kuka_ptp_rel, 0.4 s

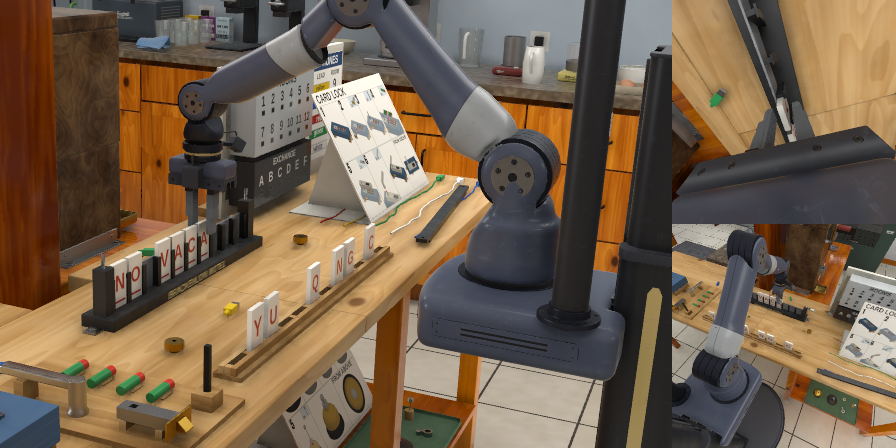R joints -2 52 67 1 61 -88, 609 23 884, 0 1 -100, -100 0 0, 26. Torso joints 498. Base. Camera -239 1512 1389, 36 -89 -28, -92 -38 5

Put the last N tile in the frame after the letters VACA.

PTP_REL {A1 0.06, A2 -4.23, A3 1.66, A4 -0.02, A5 2.55, A6 -0.03}
